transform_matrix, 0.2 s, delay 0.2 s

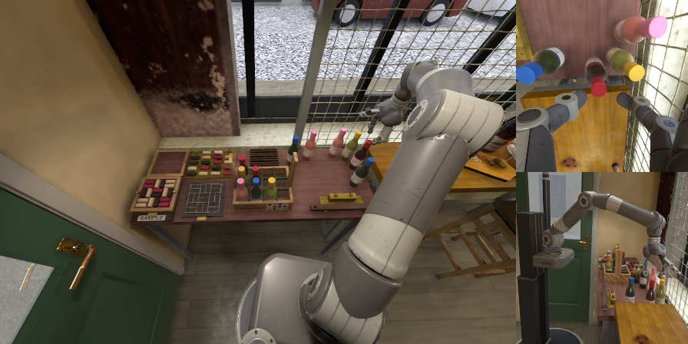R 731 -219 1088, 11 1 -99, 99 13 11, 42, tips 0 -34 176, 30 122 159, 0 31 178, -30 125 157. Base. Camera 13 170 1664, 59 11 -80, 18 -98 0
matrix: -0.129 0.986 0.107 0.731 0.992 0.129 0.013 -0.219 -0.001 0.108 -0.994 1.088; gripper: 0.042; thumb: 0.000 -0.034 0.176; index: 0.030 0.122 0.159; middle: 0.000 0.031 0.178; ring: -0.030 0.125 0.157
base: 0.000 0.000 0.000

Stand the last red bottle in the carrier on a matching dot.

matrix: -0.128 0.986 0.107 0.730 0.992 0.127 0.013 -0.219 -0.001 0.108 -0.994 1.065; gripper: 0.032; thumb: 0.000 -0.029 0.176; index: 0.030 0.125 0.157; middle: 0.000 0.027 0.178; ring: -0.030 0.124 0.158
